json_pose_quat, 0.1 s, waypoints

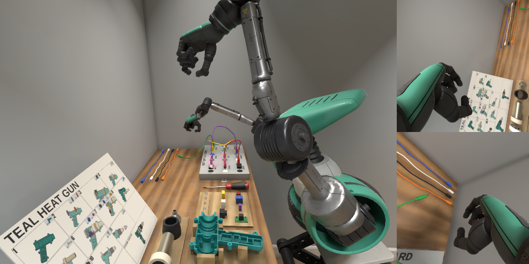R 577 -622 143, -6 -33 -94, 96 -28 4, 12, tips 17 28 107, 17 66 108, 6 43 75, -10 40 67, -21 39 60. L 479 134 508, 34 20 -92, -72 68 -12, 13, tips 17 -27 107, 17 -66 107, 6 -44 75, -10 -40 66, -21 -39 59. Base. Camera 403 765 536, 10 -96 -27, -99 -9 -5
{"right": {"position": [0.577, -0.622, 0.143], "rotation": [0.116, 0.790, 0.589, -0.123], "gripper": 0.012, "thumb": [0.017, 0.028, 0.107], "index": [0.017, 0.066, 0.108], "middle": [0.006, 0.043, 0.075], "ring": [-0.010, 0.040, 0.067], "little": [-0.021, 0.039, 0.060]}, "left": {"position": [0.479, 0.134, 0.508], "rotation": [0.199, -0.399, 0.895, 0.024], "gripper": 0.013, "thumb": [0.017, -0.027, 0.107], "index": [0.017, -0.066, 0.107], "middle": [0.006, -0.044, 0.075], "ring": [-0.010, -0.040, 0.066], "little": [-0.021, -0.039, 0.059]}, "base": [0.000, 0.000, 0.000]}

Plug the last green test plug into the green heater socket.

{"right": {"position": [0.582, -0.618, 0.142], "rotation": [0.100, 0.819, 0.553, -0.114], "index": [0.018, 0.066, 0.107], "ring": [-0.010, 0.040, 0.066], "little": [-0.021, 0.039, 0.059]}, "left": {"position": [0.480, 0.134, 0.508], "middle": [0.006, -0.043, 0.075]}}
